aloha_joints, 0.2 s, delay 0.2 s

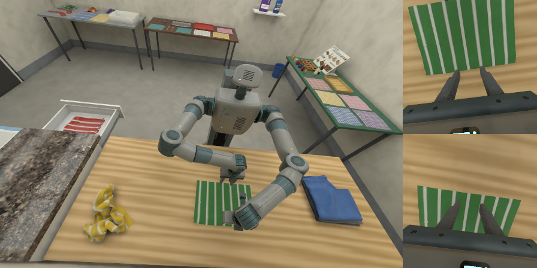R joints 106 19 -104 115 -80 76 91, 494 -21 869, 0 0 -100, -2 100 0, 55. L joints 99 3 -97 57 105 -93 -126, 704 -16 901, -10 1 -99, -2 100 1, 56. Torso joints 586. Base. Camera 856 -241 1752, -63 3 -77, -8 99 11
[1.722, 0.056, -1.699, 0.987, 1.836, -1.620, -2.200, 0.43, 1.842, 0.334, -1.813, 2.003, -1.399, 1.330, 1.596, 0.43, 0.586, 0.000, 0.000, 0.000]

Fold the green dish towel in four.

[1.722, 0.056, -1.699, 0.988, 1.836, -1.620, -2.199, 0.43, 1.782, 0.327, -1.853, 1.996, -1.477, 1.294, 1.612, 0.43, 0.586, 0.000, 0.000, 0.000]
